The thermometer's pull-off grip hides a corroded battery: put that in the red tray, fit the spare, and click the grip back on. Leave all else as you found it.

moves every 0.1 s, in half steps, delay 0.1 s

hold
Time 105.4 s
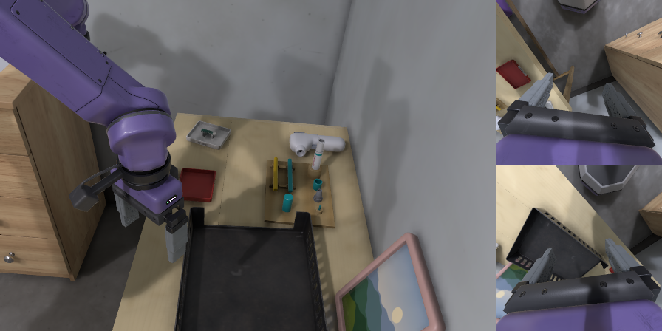C542 R472638358500600500422500562094e414524345 L418645457500600500422500562094e357540428

Re508496492
Re520488476
Re528484463
Re528484463
hold
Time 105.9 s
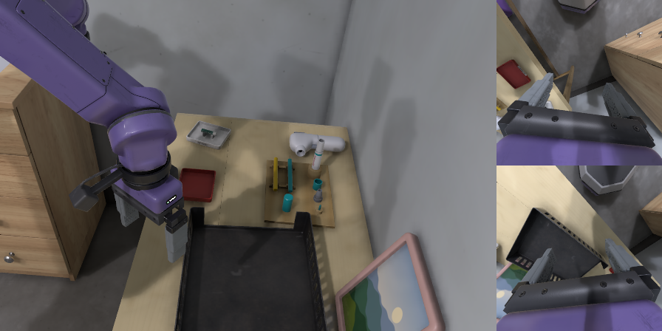C542 R472638358500600500422500562094e417522342 L418645457500600500422500562094e357540428

hold
hold
hold
B504500500
B514500502
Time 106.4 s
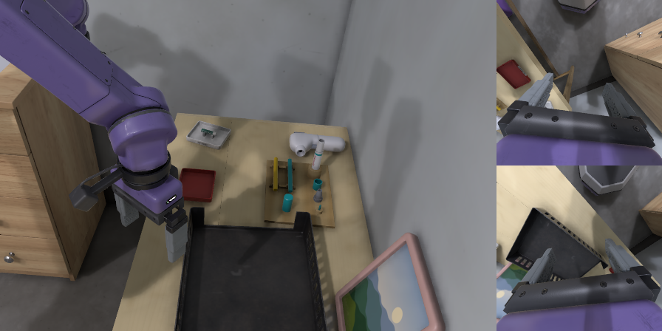C542 R472638358500600500422500562094e419521339 L418645457500600500422500562094e357540428

B527500503
B540500505
B550500506
B559500507
B564501508
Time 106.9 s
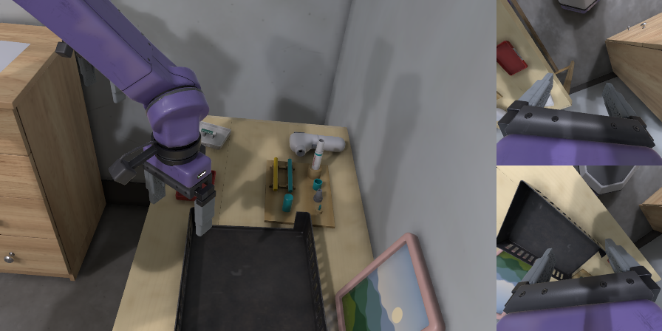C542 R483638374500600500421500561094e429521351 L427645472500600500421500561094e365540440

B567501509
B567501507
B564500505
B558500506
B550500506
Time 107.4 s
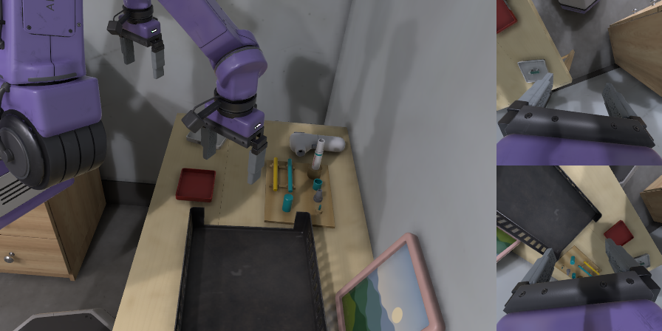C542 R503639404500600500419500559094e449521380 L445646501500600500419500559094e383540467

B540500506
B528500504
B515500502
hold
hold
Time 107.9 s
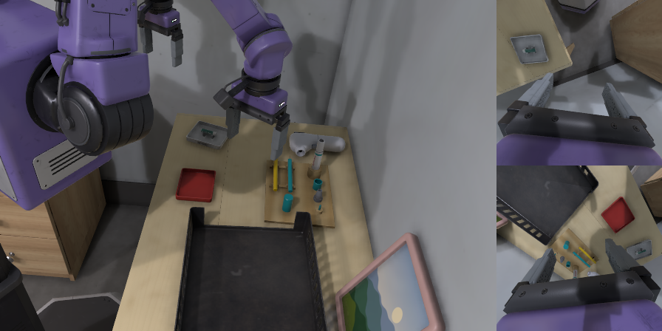C542 R512639419500600500418500558094e460521396 L452646515500600499418500558094e392540482

hold
hold
hold
hold
hold
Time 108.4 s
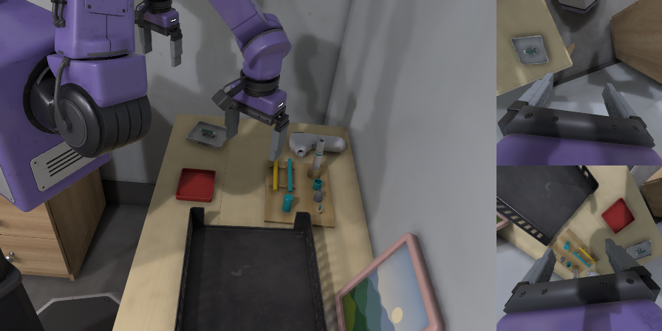C542 R512639418500600500418500558094e460521396 L452646514500600500418500558094e392540482

hold
R503492507500504500500
R510486519500510500500 L502500498498498500500
R524482542498520500500 L505502495496498499500
R536484561498530500500e513516536 L508502490494496499500
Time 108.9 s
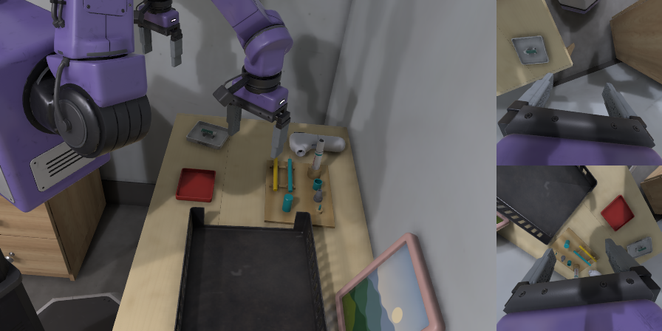C542 R513637420500600500421500561094e459521397 L452645514500600499418500557094e393540482

R548494582496536499500e535524547 L511504486494496499500
R553506594498540500500e557530549 L514504485494494499500
R556520598498542500500e561540560 L516504485494494499500
R556530598498542500500e562548561 L516504485494494499500
R556538598497542497500e562558563 L514502485495496497500
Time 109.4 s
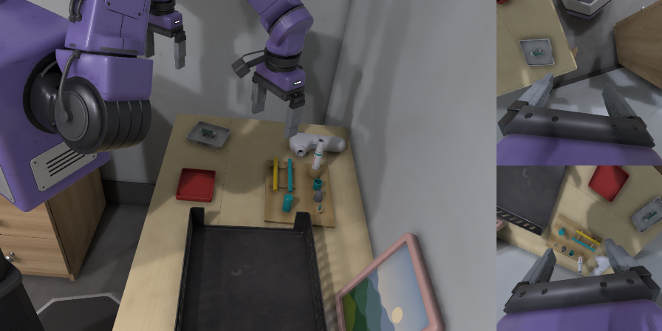C542 R524637438500600497441502581094e467527407 L455646510501600495416504554094e393541482

R554544598497542497500e558566564 L514502485493496496500
R555550596498542498500e551576566 L514502485492494498500
R555556594499540496500 L514504485492494498500
R553562594499538496500 L514504485494494499500
R552568589499538496500 L514502485494494499500
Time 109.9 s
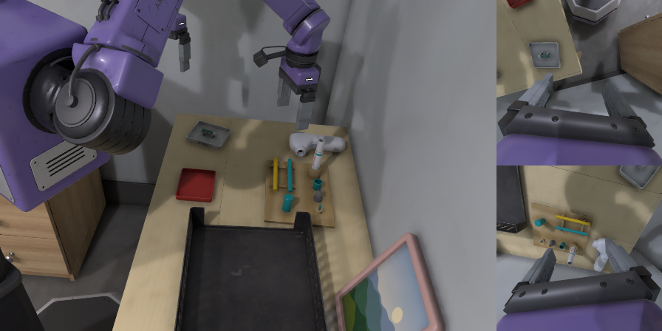C542 R536648459500600494469506595094e479542421 L458647507503599490414508550094e394543483

R547574584501536496500 L514502485494494499500
R545582577501532496500 L512502484492496498500
R539586566500528498500 L512504484492496498500
R532586552500524498500 L511502486494496499500
R521572533500518498500 L508502490496496499500
